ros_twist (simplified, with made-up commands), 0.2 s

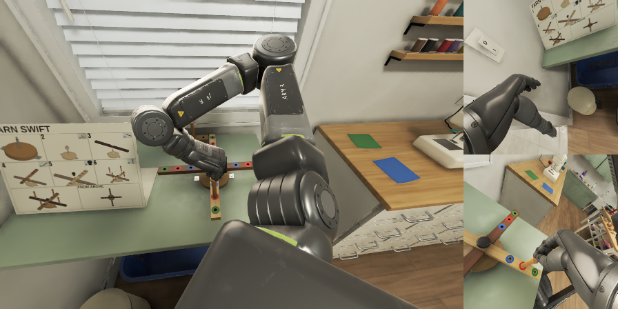R 228 -327 1010, 1 -7 -100, -83 -56 3, 0, tips 16 49 122, 24 50 125, 6 48 123, -10 41 57, -22 41 51. L 400 296 1041, -1 0 -100, -91 42 0, 96, tips 15 12 123, 21 -106 124, 4 -106 125, -13 -107 122, -28 -104 102. Base. Head -62 43. Camera 51 -74 1384, 31 -65 -69, -89 -46 4

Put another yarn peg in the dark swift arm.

right_twist: {linear: {x: -0.002, y: 0.001, z: 0.045}, angular: {x: 0.00, y: 0.00, z: 0.00}}
right_gripper: {position: 0.000}
right_thumb: {thumb_x: -0.001, thumb_y: -0.010, thumb_z: 0.009}
right_index: {index_x: 0.000, index_y: 0.000, index_z: 0.000}
right_middle: {middle_x: 0.001, middle_y: 0.007, middle_z: 0.007}
right_ring: {ring_x: 0.000, ring_y: 0.000, ring_z: 0.000}
right_little: {little_x: 0.000, little_y: 0.000, little_z: 0.000}
left_twist: {linear: {x: -0.002, y: 0.001, z: 0.001}, angular: {x: 0.00, y: 0.00, z: 0.00}}
left_gripper: {position: 0.096}
left_thumb: {thumb_x: 0.000, thumb_y: 0.000, thumb_z: 0.000}
left_index: {index_x: 0.000, index_y: 0.000, index_z: 0.000}
left_middle: {middle_x: 0.000, middle_y: 0.000, middle_z: 0.000}
left_ring: {ring_x: 0.000, ring_y: 0.000, ring_z: 0.000}
left_little: {little_x: 0.000, little_y: 0.000, little_z: 0.000}
cmd_vel: {linear: {x: 0.000, y: 0.000}, angular: {z: 0.00}}
head: {pan: 0.00, tilt: 0.00}
